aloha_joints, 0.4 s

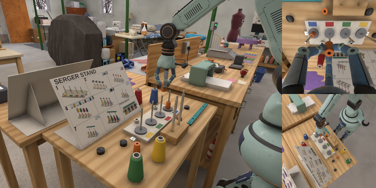R joints -11 18 106 -2 49 -52, 448 87 196, 0 0 -100, 44 90 0, 20, tips 0 -18 146, 16 9 146, -16 9 146. Torso joints 279. Camera 38 811 505, 55 -73 -41, -78 -62 5
[-0.189, 0.316, 1.842, -0.032, 0.855, -0.903, 0.14, 0.000, -0.018, 0.146, 0.016, 0.009, 0.146, -0.016, 0.009, 0.146, 0.279]

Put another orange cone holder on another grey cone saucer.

[-0.191, 0.347, 1.847, -0.030, 0.815, -0.902, 0.04, 0.000, -0.008, 0.141, 0.003, 0.002, 0.139, -0.003, 0.002, 0.139, 0.279]
